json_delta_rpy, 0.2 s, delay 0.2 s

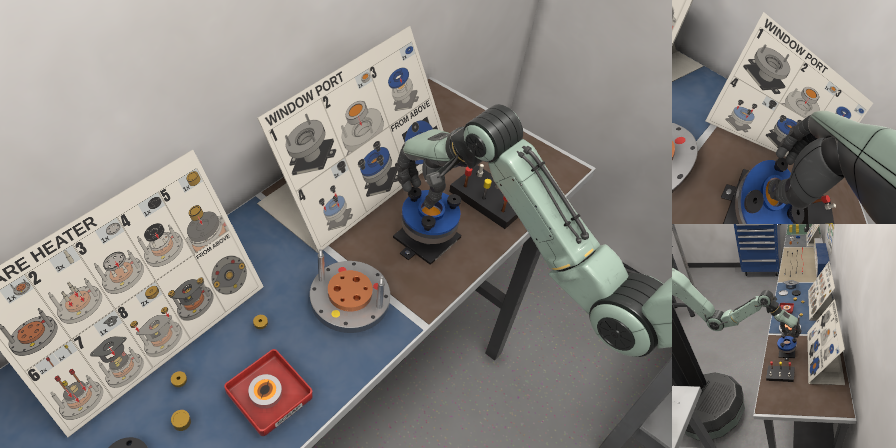R 716 113 1017, 0 -1 -100, 100 0 0, 36, tips 20 29 149, 30 84 150, 8 84 150, -13 48 80. Camera 90 686 1899, 55 -34 -76, -53 -85 0

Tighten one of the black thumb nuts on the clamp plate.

{"arm": {"position": {"x": -3.1, "y": 0.9, "z": 0.1}, "rotation": {"roll": -0.2, "pitch": -0.2, "yaw": 6.8}}}
